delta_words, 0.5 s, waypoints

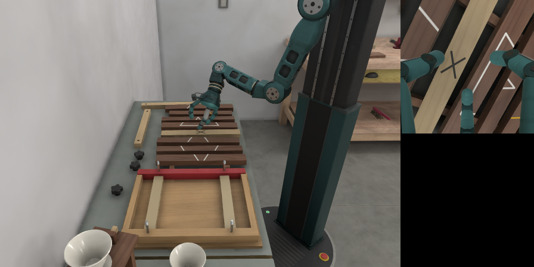R -6 656 1192, -40 92 1, -1 -1 100, 70, tips 0 -43 152, 37 22 152, -38 22 152. Base. Camera 739, 0 52 86, 100 1 0

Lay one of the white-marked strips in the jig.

R left 4 down 16 away 49 tipnear 3 cw 1 tipright 14 open 1t500500500i500500500m499500500 B500500500
